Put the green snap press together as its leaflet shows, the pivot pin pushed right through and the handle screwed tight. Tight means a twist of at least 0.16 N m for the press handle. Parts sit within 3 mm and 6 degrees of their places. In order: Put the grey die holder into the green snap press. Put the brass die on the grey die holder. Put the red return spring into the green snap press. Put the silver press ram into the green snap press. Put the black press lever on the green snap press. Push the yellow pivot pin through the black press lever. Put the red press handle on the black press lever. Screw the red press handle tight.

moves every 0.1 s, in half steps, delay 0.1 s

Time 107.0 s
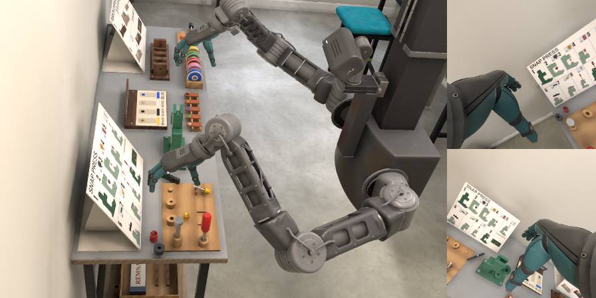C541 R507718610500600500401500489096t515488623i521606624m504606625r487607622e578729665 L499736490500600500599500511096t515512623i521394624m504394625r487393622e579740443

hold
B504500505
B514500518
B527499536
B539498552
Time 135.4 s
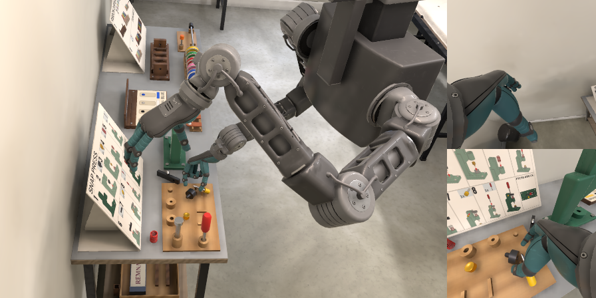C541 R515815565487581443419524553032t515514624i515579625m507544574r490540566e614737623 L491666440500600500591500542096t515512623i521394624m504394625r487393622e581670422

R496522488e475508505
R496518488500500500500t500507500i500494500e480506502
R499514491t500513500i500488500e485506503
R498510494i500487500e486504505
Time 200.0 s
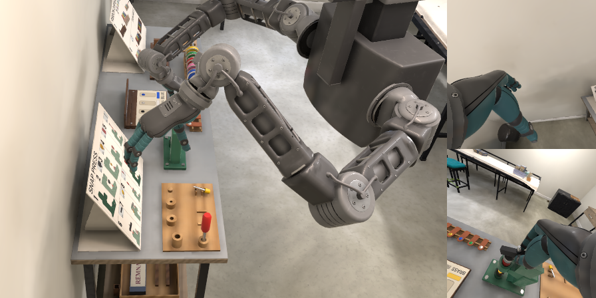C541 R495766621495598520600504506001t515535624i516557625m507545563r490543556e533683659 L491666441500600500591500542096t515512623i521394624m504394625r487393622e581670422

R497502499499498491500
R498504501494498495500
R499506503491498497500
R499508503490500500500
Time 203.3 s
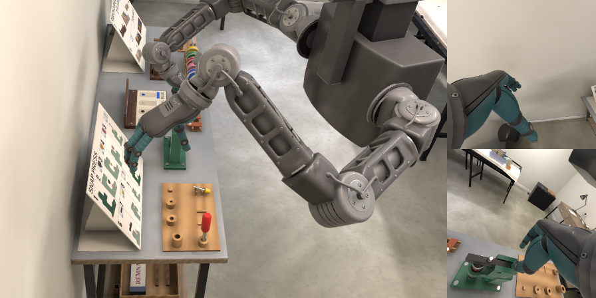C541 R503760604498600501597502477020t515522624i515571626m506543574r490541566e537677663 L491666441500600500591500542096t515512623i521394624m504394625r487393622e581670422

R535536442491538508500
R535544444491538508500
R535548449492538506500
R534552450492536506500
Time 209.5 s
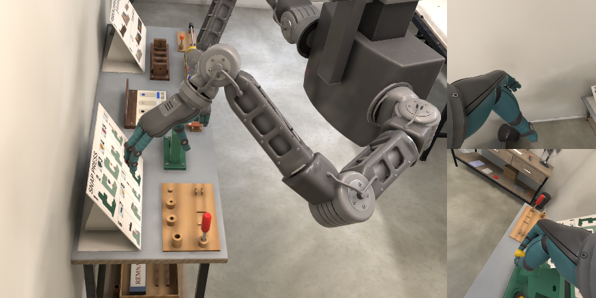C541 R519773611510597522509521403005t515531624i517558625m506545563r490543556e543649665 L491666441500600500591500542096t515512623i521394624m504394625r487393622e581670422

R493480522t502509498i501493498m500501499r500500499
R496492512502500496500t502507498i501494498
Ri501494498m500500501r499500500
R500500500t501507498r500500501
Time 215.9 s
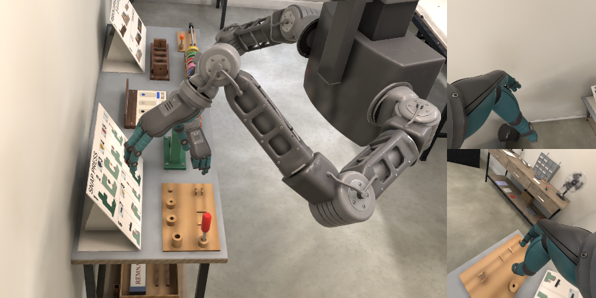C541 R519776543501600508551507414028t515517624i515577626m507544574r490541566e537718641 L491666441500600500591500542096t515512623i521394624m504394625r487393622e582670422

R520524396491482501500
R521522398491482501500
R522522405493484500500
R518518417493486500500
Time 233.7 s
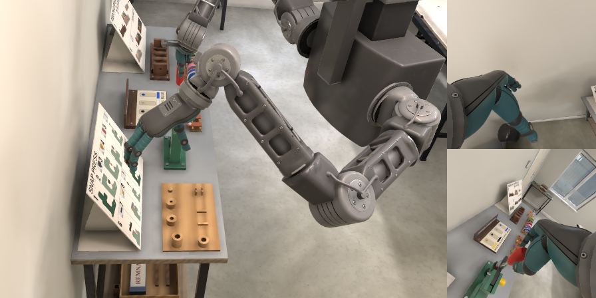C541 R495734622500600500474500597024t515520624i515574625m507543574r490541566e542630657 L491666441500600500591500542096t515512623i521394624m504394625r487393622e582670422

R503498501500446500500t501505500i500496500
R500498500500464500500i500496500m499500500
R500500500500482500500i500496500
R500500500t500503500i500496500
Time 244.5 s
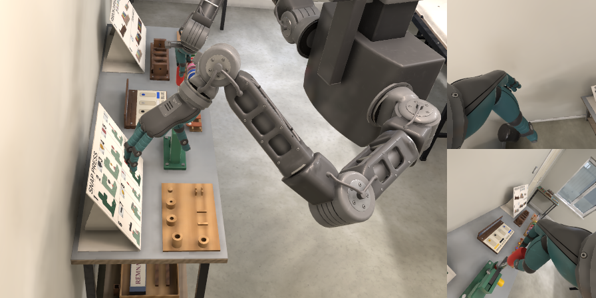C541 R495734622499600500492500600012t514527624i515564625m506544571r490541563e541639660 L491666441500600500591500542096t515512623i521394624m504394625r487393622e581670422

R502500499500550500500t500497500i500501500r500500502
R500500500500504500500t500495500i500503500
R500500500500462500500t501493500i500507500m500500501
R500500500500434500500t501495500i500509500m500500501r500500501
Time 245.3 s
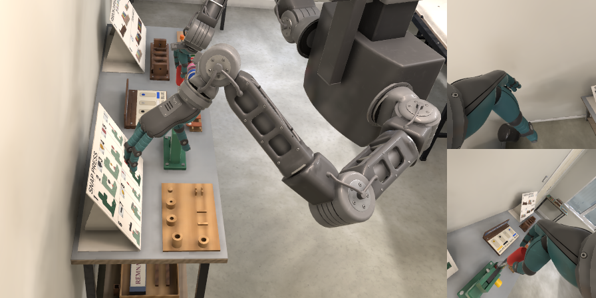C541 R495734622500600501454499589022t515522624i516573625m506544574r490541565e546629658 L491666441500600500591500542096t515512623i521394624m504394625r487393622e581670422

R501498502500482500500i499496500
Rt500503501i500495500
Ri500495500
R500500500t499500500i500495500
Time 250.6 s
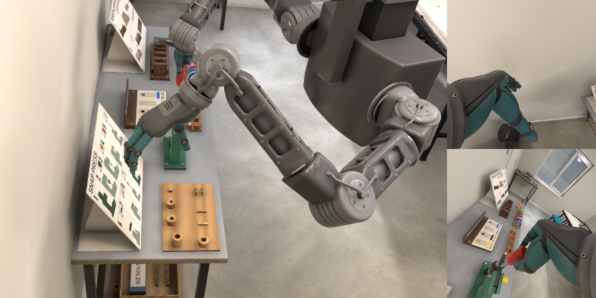C541 R495734622500600500501500600018t514523624i515569625m507544572r490541564e540644662 L491666441500600500591500542096t515512623i521394624m504394625r487393622e582670422

R501500502500426500500t501497500i500504500m500500502r500500502e530418484
R501498502500432500500
R501498502500446500500t501506500i500495500
R500500500500464500500t500505500
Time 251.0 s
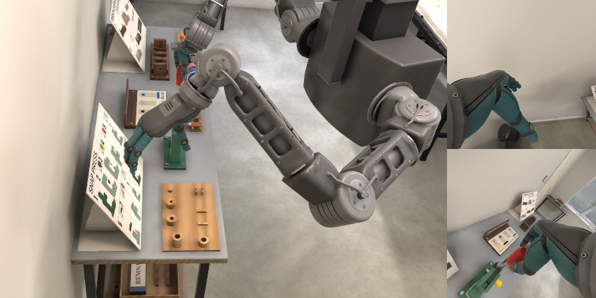C541 R495734623500600500454500589022t515521624i515573625m507544574r490541566e546630659 L491666441500600500591500542096t515512623i521394624m504394625r487393622e582670422

R500500500500482500500i500495500
R499500498500494500500t500503500i500495500
Rt500503500i500495500
R500500500t500503500i500495500
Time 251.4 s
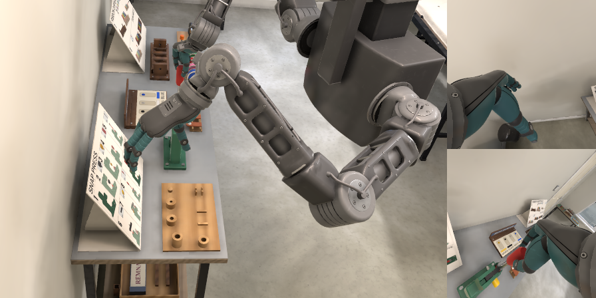C541 R495734622500600500447500585015t515525624i515567626m507544574r490541566e547628659 L491666441500600500591500542096t515512623i521394624m504394625r487393622e582670422

Rt500499500i500495500
R500500500500506500500t500504499i500495498
R500500500500528500500t501511497i502489496m500500497r500500497
R499500498500552500500t502519495i503485494e472548509
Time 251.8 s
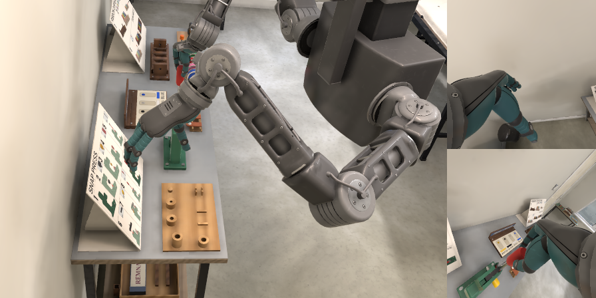C541 R495734623500600500454500589014t515525624i515564625m507544574r490541565e546630660 L491666441500600500591500542096t515512623i521394624m504394625r487393622e582670422

R499500498500572500500m500500497r500500497
R499500498500578500500t502511498i501491498r500500499
R499500498499572498500t501502500i500498500m500500501r500500501
R500500500499550498500t500497500i499501500m500500502r500500502
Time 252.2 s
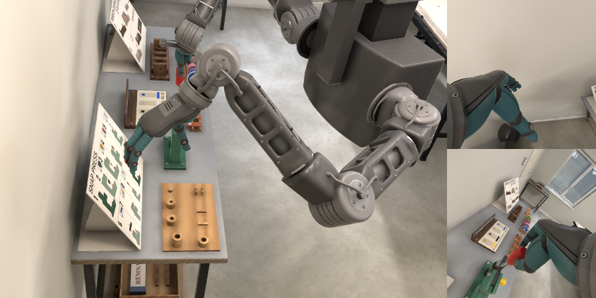C541 R495734622500600500499500600012t514527624i516565625m507544571r490541563e541642662 L491666441500600500591500542096t515512623i521394624m504394625r487393622e581670422

R500500500500504500500t500495500i499503500
R502500499500462500500t501493500i500507500
R502500499500434500500i500508500m500500501r500500501e521426488
R501500502500426500500t501499500i500505500
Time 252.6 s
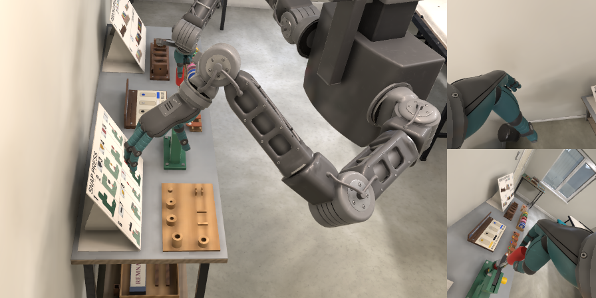C541 R495734622500600500488500599022t514520624i516571625m507544573r490541565e542641662 L491666441500600500591500542096t515512623i521394624m504394625r487393622e581670422

R501500502500432500500i499501500
R501500502500446500500t500506500i499496500m499500501r500500501
R500498500500464500500
R500498500500482500500i500495500
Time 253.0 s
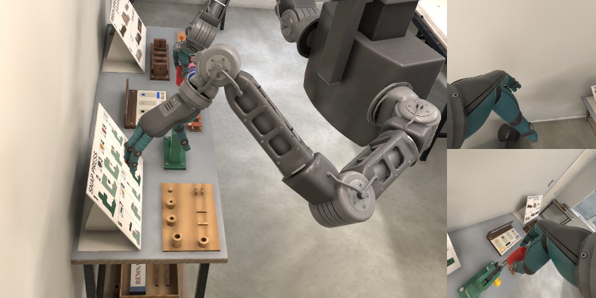C541 R495734622501600500450500586018t515524624i515571625m506544574r490541566e547629660 L491666441500600500591500542096t515512623i521394624m504394625r487393622e582670422

Rt500503500i500495500
R500500500500498500500t500503500i500495500
Rt500503500i500495500
Rt500499500i500499500
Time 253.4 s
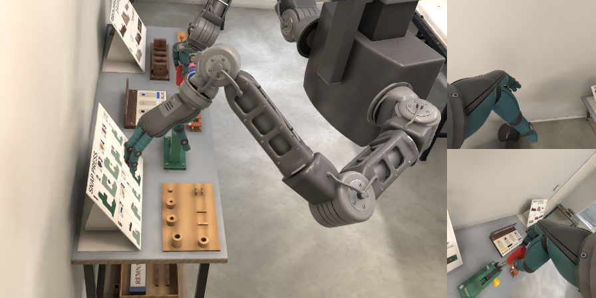C541 R495734622501600500447500585014t515526624i515567626m506544574r490541566e548628659 L491666441500600500591500542096t515512623i521394624m504394625r487393622e582670422

R500500500500508500500t501506499i501493498m500500499r500500499
R500500500500530500500t501513497i502487496m500500497r500500497e482522503
R498500501500552500500t501518495i502483494
R497500499500570500500t502517495i502484495m500500497r500500497
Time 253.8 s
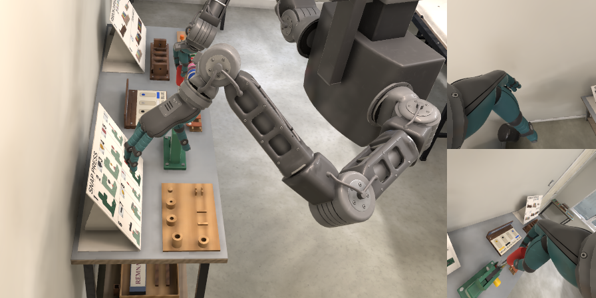C541 R495734622501600500465500593012t514527624i516565625m506544572r490541564e545633660 L491666441500600500591500542096t515512623i521394624m504394625r487393622e581670422

R500500500501578502500t502511497i501489497r500500499
R500500500501574502500t501502500i501498500m500500501r500500501
R500500500500550500500t500498500i500502500r500500502
R500500500500504500500t500496500i500504500
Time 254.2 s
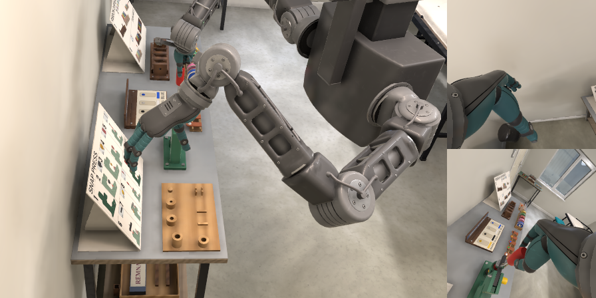C541 R495734622500600500513500599014t514526624i516566625m506544572r490541564e540649663 L491666441500600500591500542096t515512623i521394624m504394625r487393622e581670422

R500500500500460500500t501493500i500507500m500500501
R500500500500434500500t501493500i500508500m500500501r500500501e521418485
R501500502500426500500t501497500i499504500m500500502
R501500502500432500500r500500501
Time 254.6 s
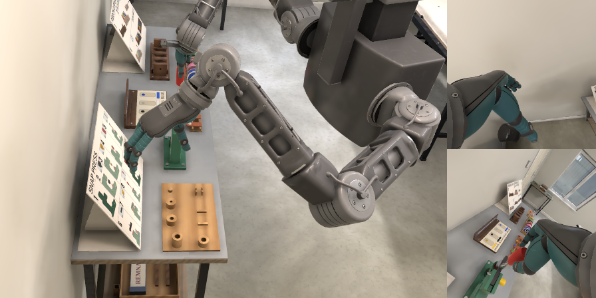C541 R495734622500600500474500597024t515520624i516574625m506544573r490541565e543636661 L491666441500600500591500542096t515512623i521394624m504394625r487393622e581670422

R502500499500444500500t500506500i499495500
R500498500500464500500
R500498500500482500500i500495500
Rt500504500i500495500
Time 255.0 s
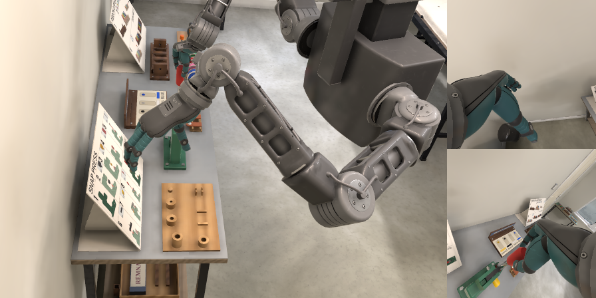C541 R495734622500600500447500585017t515525624i515570625m506544574r490541565e548629659 L491666441500600500591500542096t515512623i521394624m504394625r487393622e581670422

Ri500495500
Rt500501500i500495500
Rt500498500i500494500
R500500500500508500500t501505499i501494499
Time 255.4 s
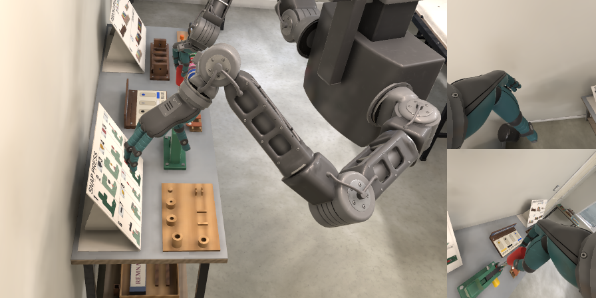C541 R495734622500600500447500585014t515526624i515566626m506544574r490541565e548628659 L491666441500600500591500542096t515512623i521394624m504394625r487393622e581670422

R500500500500528500500t502513497i502489497m500500497r500500498
R500502500500552500500t502520495i503485495r500500497
R499502498500570500500i502485495m500500497e463570513
R499500498500578500500t502511497i501490497r500500499
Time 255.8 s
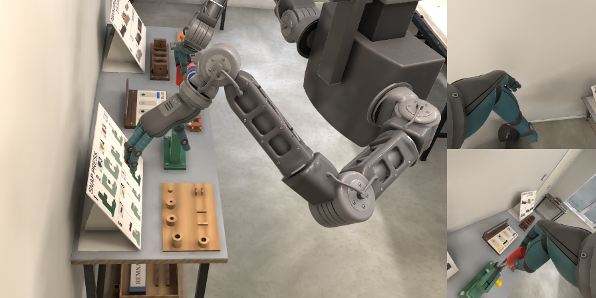C541 R495734622500600500478500597012t514527624i516564626m506544571r490541563e543638662 L491666441500600500591500542096t515512623i521394624m504394625r487393622e581670422

R500500500500574500500t501502500i500498500m500500501r500500501
R500500500500552500500t501497500i500501500m500500502r500500502
R500500500500504500500t501495500i500503500
R500502500500460500500t501492500i500508499
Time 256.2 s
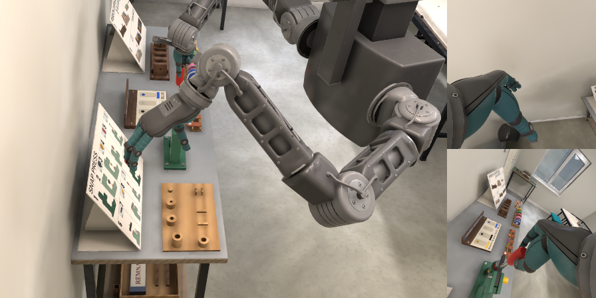C541 R495734622500600500511500599015t514525624i516567626m506544573r490541564e540649663 L491666441500600500591500542096t515512623i521394624m504394625r487393622e581670422

R500500500500434500500t500492500i499510499m500500501r500500501
R500500500500426500500t500498500i499506500
R501498502500432500500i499501500m500500501r500500501e532422483
R503500501500444500500t501507500i500496500
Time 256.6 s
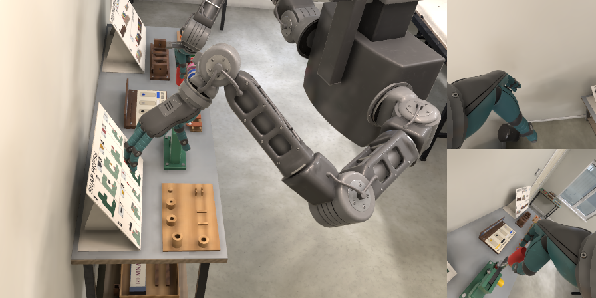C541 R495734622500600500468500595025t515519624i515575625m506544573r490541565e544638662 L491666441500600500591500542096t515512623i521394624m504394625r487393622e581670422

R502500499500464500500t500506500i500495500m500500501
R500498500500482500500i500495500
Rt500504500i500495500
Rt500503500i500495500
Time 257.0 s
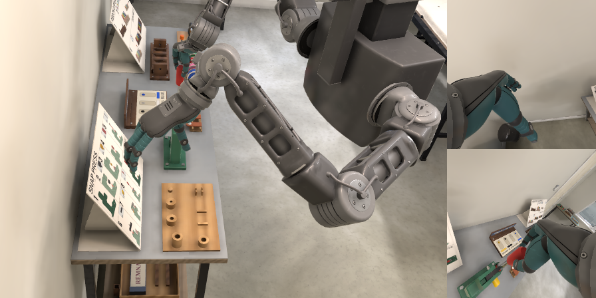C541 R495734622500600500447500585016t515525624i515569625m506544574r490541566e548629660 L491666441500600500591500542096t515512623i521394624m504394625r487393622e581670422

Rt500499500i500495500
R500500500500500500500i500495500
R500502500500506500500t500504499i500496499
R500502500500528500500t501512498i501491497m500500498r500500498
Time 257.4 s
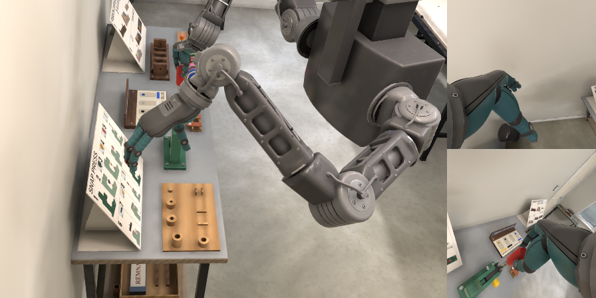C541 R495734622500600500448500586015t515525624i515565626m506544574r490541566e548629660 L491666441500600500591500542096t515512623i521394624m504394625r487393622e581670422

R499500498500552500500t501518496i502485495m500500497r500500497
R499500498500572500500t502518496i502484495e464574515
R499500498500578500500t502511497i502490497r500500499
R500500500500572500500t501502500i500498500m500500501r500500501
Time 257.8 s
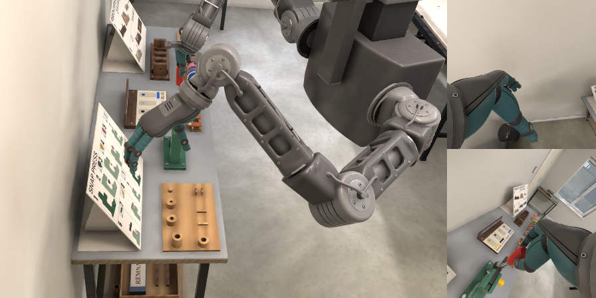C541 R495734622500600500492500600012t514527624i515565625m506544572r490541563e541643663 L491666441500600500591500542096t515512623i521394624m504394625r487393622e581670422

R500500500500550500500t501497500i500502500m500500502r500500502e485548506
R500500500500504500500t501495500i500504500
R500500500500462500500t501492500i500507500
R500500500500434500500t501494500i500508500m500500501r500500501e520426486
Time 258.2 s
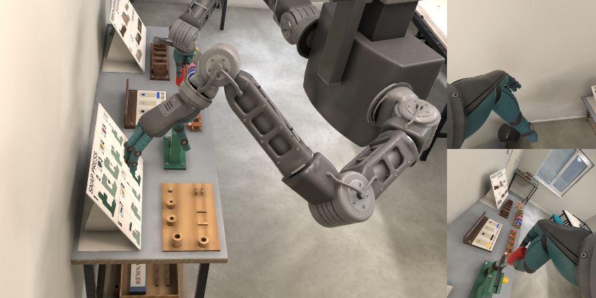C541 R495734622500600500506500600017t514524624i515568625m506544573r490541565e540648663 L491666441500600500591500542096t515512623i521394624m504394625r487393622e581670422

R500500500502426499500t501498500i500504500
R501500502502432499500
R503500501500444500500t500507500i500495500r500500501
R502498499498464501500t500506500
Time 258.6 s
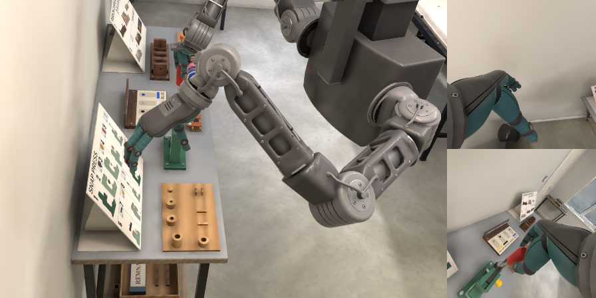C541 R495734622500600501454499589022t515521624i515573625m506544574r490541565e546631660 L491666441500600500591500542096t515512623i521394624m504394625r487393622e582670422

R500498500500482500500t500505500i500495500
Rt500504500i500495500
Rt500504500i500495500
Rt500499500i500495500
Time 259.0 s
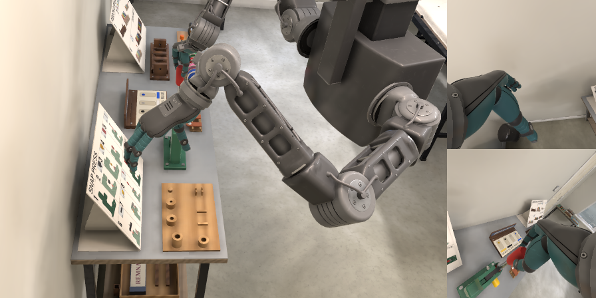C541 R495734622500600501447499585014t515527625i515567626m506544574r490541566e548629659 L491666441500600500591500542096t515512623i521394624m504394625r487393622e582670422

Rt500502499i500498499
R500502500500508500500t501509498i501492498m500500499r500500499
R500502500498528501500t501517496i501487496m500500497r500500497
R500500500498552501500t502518495i502485495e474546508
R500500500499570498500t502518495i502484495m500500497r500500497
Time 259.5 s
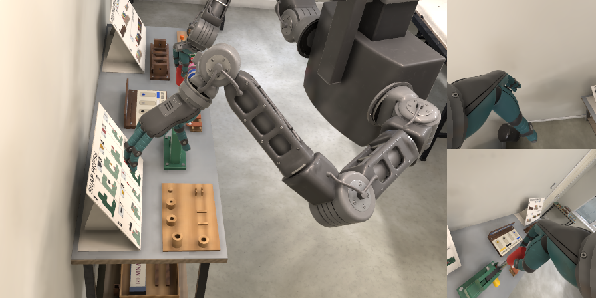C541 R495734622500600500459500591012t514528624i515565625m507544572r490541564e545634661 L491666441500600500591500542096t515512623i521394624m504394625r487393622e582670422

R499500498499578498500t502511497i502489497r500500499
R499500498500572500500t500502500i500498500m500500501r500500501
R500500500502550499500t500498500i500502500m500500502r500500502
R501500502502504499500t500496500i500504500e497502499
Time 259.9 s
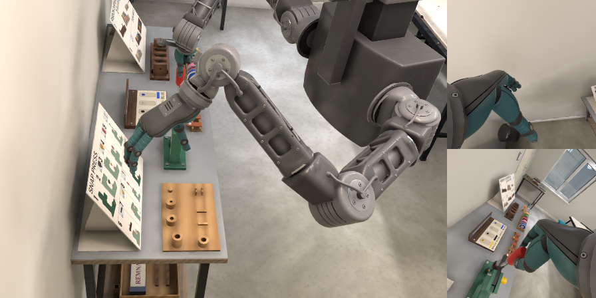C541 R495734622500600500505500600012t514527624i515565625m507544571r490541563e540647663 L491666441500600500591500542096t515512623i521394624m504394625r487393622e581670422

R500502500500462500500t501493500i500507500e509450492
R500500500500434500500t501493500i500507500m500500501r500500501
R500500500500426500500t501497500i500504500
R501498502500432500500m500500501r500500501
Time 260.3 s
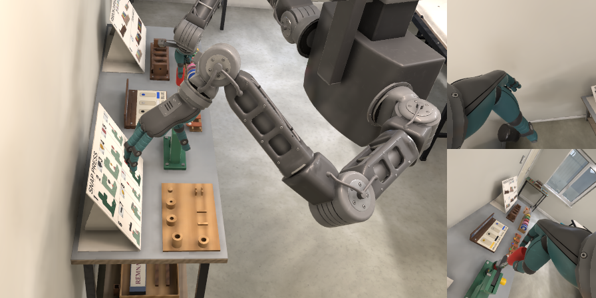C541 R495734622500600500481500598023t515520624i515573625m507544573r490541565e543637661 L491666441500600500591500542096t515512623i521394624m504394625r487393622e582670422

R501498502500444500500t500506500i500495500m500500501
R500500500500464500500
R500500500498482501500
Rt500504500i500495500
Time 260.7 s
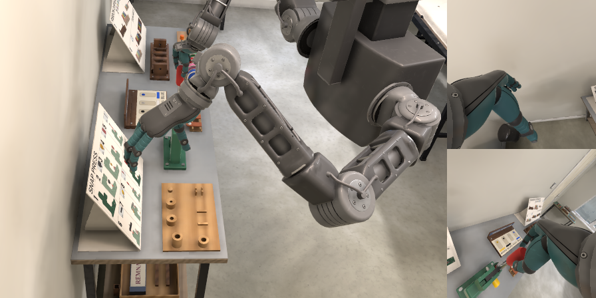C541 R495734622500600501448500586017t515525624i515570625m507544574r490541565e548629660 L491666441500600500591500542096t515512623i521394624m504394625r487393622e582670422

R500500500500498500500t500504500
Rt500499500i500495500
Rt500501500i500499500
R500500500500508500500t501508498i501492498m500500499r500500499
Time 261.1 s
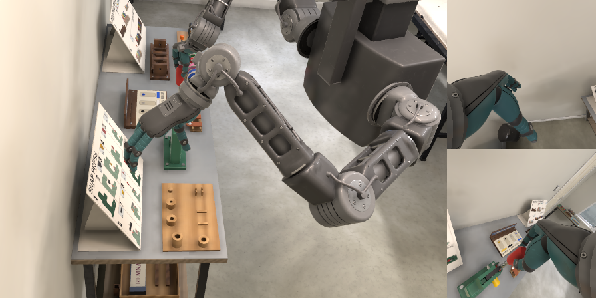C541 R495734622500600500447500585015t515526625i515566626m507544574r490541565e548629660 L491666441500600500591500542096t515512623i521394624m504394625r487393622e582670422

R500500500500530500500t501516496i502487496m500500497r500500497e482522503
R500500500500554500500t501518495i502484495
R499500498500570500500t502517495m500500497r500500497
R499500498500578500500t502511497i501489497r500500499
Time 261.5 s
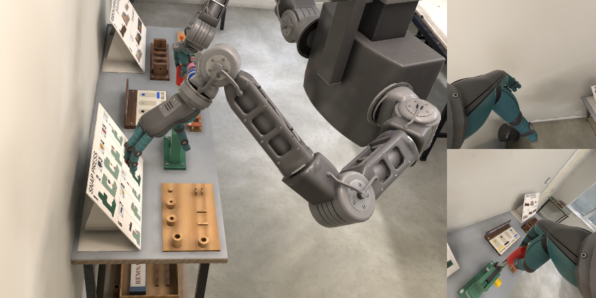C541 R495734622500600500471500596012t514528624i516565625m507544571r490541563e543638662 L491666441500600500591500542096t515512623i521394624m504394625r487393622e581670422

R500500500500572500500t501502500i500498500m500500501r500500501
R500500500500550500500t501498500i501502500r500500502e482544503
R500500500500504500500t501496500i501504500
R500500500500462500500t501493500i500507500m500500501
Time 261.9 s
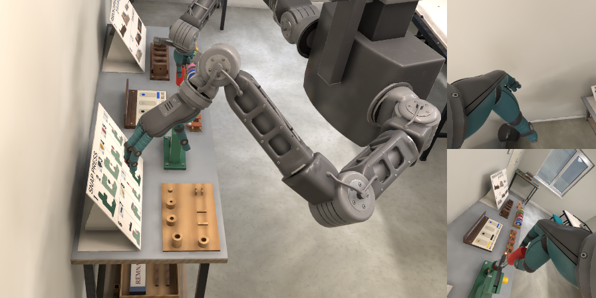C541 R495734622500600500513500599014t514526624i516567626m507544572r490541563e539648663 L491666441500600500591500542096t515512623i521394624m504394625r487393622e581670422

R500500500500434500500t500493500i499508500m500500502r500500501
R501500502500426500500t500497500i499503500r500500502e530418484
R501498502500430500500
R503498501500444500500t501506500i500495500m499500501
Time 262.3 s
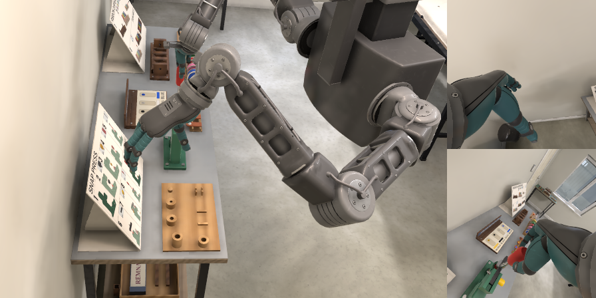C541 R495734622500600500468500595023t514520624i515574625m507544573r490541565e545633660 L491666441500600500591500542096t515512623i521394624m504394625r487393622e581670422

R502500499500466500500i500495500
R500500500500482500500i500495500
Rt500504500i500495500
Ri500495500
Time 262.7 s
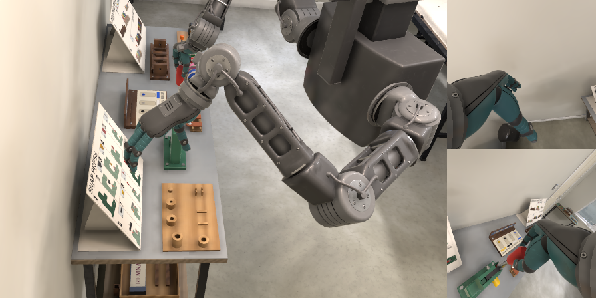C541 R495734622500600500447500585016t515525624i515569626m506544574r490541566e548628659 L491666441500600500591500542096t515512623i521394624m504394625r487393622e581670422

Rt500499500i500495500
Rt500501499i500498499
R500500500500508500500t501508498i501492497m500500499r500500499
R499500498500530500500t502516496i502487496m500500497r500500497
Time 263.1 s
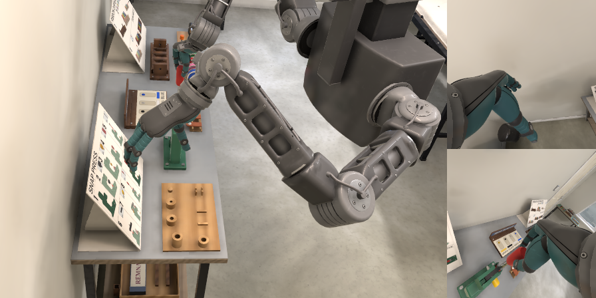C541 R495734623500600500447500585015t515525624i515566625m506544574r490541566e548629659 L491666441500600500591500542096t515512623i521394624m504394625r487393622e581670422

R499500498500552500500t502518495i502484495e471550511
R499500498500570500500m500500497r500500497
R499500498500578500500t501511497i501490497r500500499
R499500498499572498500t500502500i500498500m500500501r500500501
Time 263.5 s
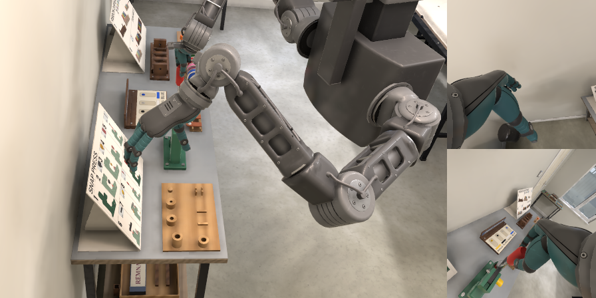C541 R495734622500600500485500599012t515528624i516565625m506544571r490541562e541643662 L491666441500600500591500542096t515512623i521394624m504394625r487393622e581670422

R500500500499550498500t500498500i500502500m500500502r500500502e486554507
R500500500500504500500t500496500i500503500
R500500500500462500500t501493500i500506500
R500500500500434500500i500507500m500500501r500500501
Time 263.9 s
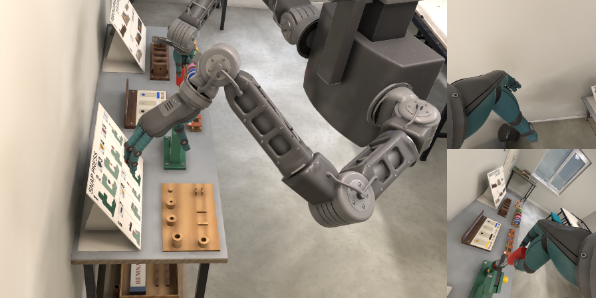C541 R495734622500600500506500600016t514525624i516568625m506544572r490541564e540645663 L491666441500600500591500542096t515512623i521394624m504394625r487393622e581670422

R501500502500426500500t501497500i500504500m500500501e529418485
R501500502500432500500r500500502
R501500502500444500500t500505500i499496500m500500501
R500500500500464500500
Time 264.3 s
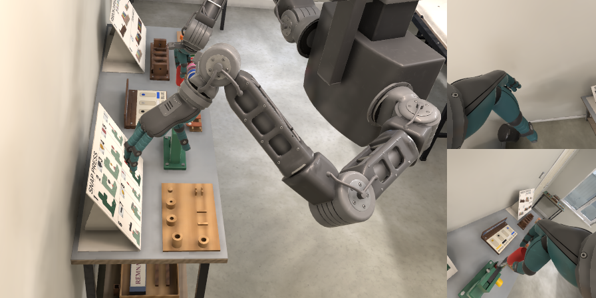C541 R495734622501600500458500591023t515521624i516573625m506544573r490541565e546631660 L491666441500600500591500542096t515512623i521394624m504394625r487393622e582670422

R500498500500482500500i499496500
Rt500503501i500495500
Rt500503501i500495500
R500500500500500500500t500503500i500495500
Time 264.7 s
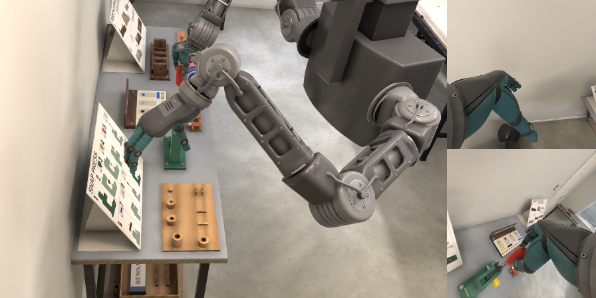C541 R495734622501600500447500585016t515525624i515568625m506544574r490541566e548629660 L491666441500600500591500542096t515512623i521394624m504394625r487393622e582670422

Rt500501500i500495500
R500500500500508500500t500504499i500497499
R500500500500530500500t501510498i502491498m500500499r500500498
R500502500501552502500t501517495i502486495m500500497r500500497e470550509
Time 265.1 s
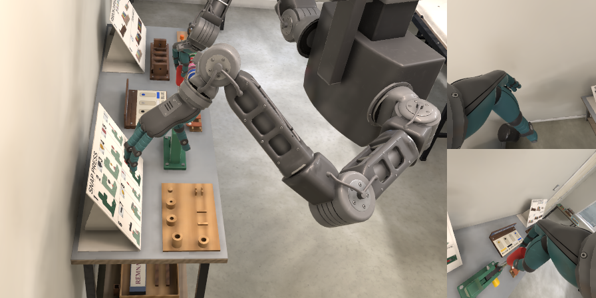C541 R495734622501600500449500586014t515526625i515566626m506544574r490541566e547629660 L491666441500600500591500542096t515512623i521394624m504394625r487393622e582670422

R500502500501570502500t502519495i502484495
R500500500500578500500t502512497i501489497m500500499r500500499
R500500500500572500500t501502500i501498500m500500502r500500501
R500500500500550500500t501498500i501502500r500500502e482546503
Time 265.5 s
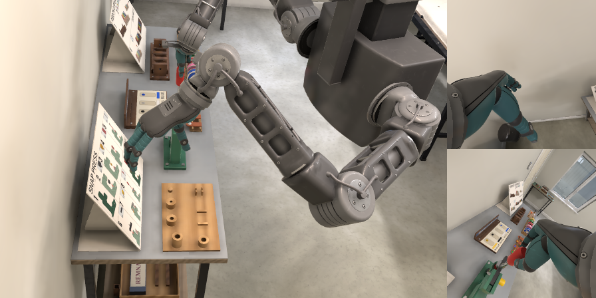C541 R495734622500600500499500600012t513528624i515565625m506544571r490541563e540647663 L491666441500600500591500542096t515512623i521394624m504394625r487393622e581670422

R502500499500504500500t501495500i500504500
R500500500500460500500t501492500i500507500
R500500500500434500500t501493500i499509500e521428488
R500500500500426500500t500497500i499504500m500500501r500500501
